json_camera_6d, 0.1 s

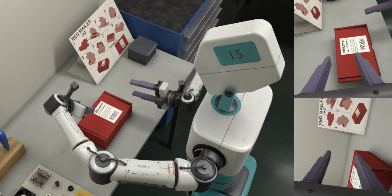R -56 -45 1726, -88 -25 40, 13 69 71, 60. L -257 37 1603, 25 5 97, 89 39 -25, 60. Base. Camera 1477, 6 -63 -78
{"right": {"position": [-0.056, -0.045, 1.726], "rotation": [0.454, -0.679, 0.577, 0.130, 0.691, 0.711], "gripper": 0.060}, "left": {"position": [-0.257, 0.037, 1.603], "rotation": [0.386, -0.921, -0.056, 0.887, 0.387, -0.250], "gripper": 0.060}, "base": [0.000, 0.000, 0.000]}

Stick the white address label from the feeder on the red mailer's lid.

{"done": true}
